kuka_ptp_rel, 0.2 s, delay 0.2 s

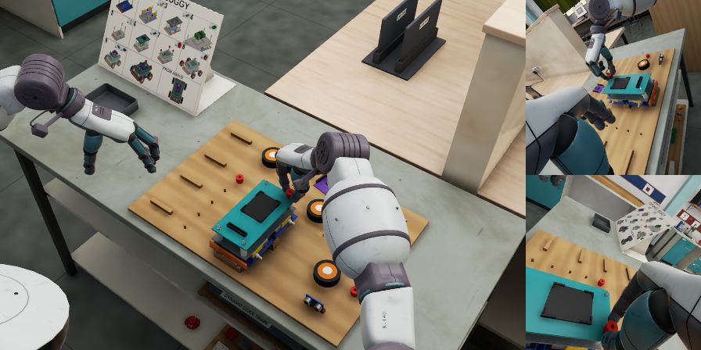R joints 134 35 -82 82 108 -63 -25, 874 -33 891, 1 6 -100, 35 94 6, 5, tips 22 40 153, 24 74 155, 9 56 87. L joints 148 73 -82 121 104 -72 7, 637 259 985, 0 0 -100, -71 70 0, 113, tips 21 9 153, 34 -124 155, 9 -125 155. Torso joints 196. Base. Camera 111 -545 1905, 54 42 -72, 61 -79 0

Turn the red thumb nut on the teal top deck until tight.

R: PTP_REL {A1 -0.02, A2 -0.02, A3 0.00, A4 -0.05, A5 0.02, A6 0.00, A7 -0.04}
R: GRIP(9.6)
R: SET_thumb({thumb_x -9.9, thumb_y 2.6, thumb_z 0.0})
R: SET_index({index_x 8.9, index_y -2.6, index_z -0.2})
